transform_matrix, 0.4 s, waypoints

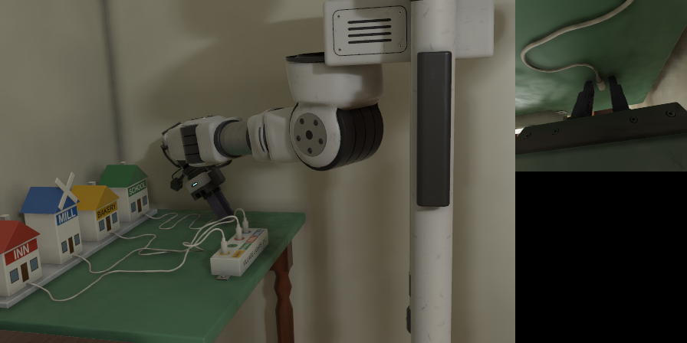R 574 -538 815, -50 4 -86, -8 -100 0, 25. Base. Camera 140 904 1251, 23 -95 -21, -97 -22 -6
matrix: 0.861 -0.080 -0.502 0.574 -0.068 -0.997 0.041 -0.538 -0.504 -0.002 -0.864 0.815; gripper: 0.025
base: 0.000 0.000 0.000

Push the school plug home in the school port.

matrix: 0.861 -0.080 -0.502 0.574 -0.068 -0.997 0.041 -0.538 -0.503 -0.001 -0.864 0.815; gripper: 0.000
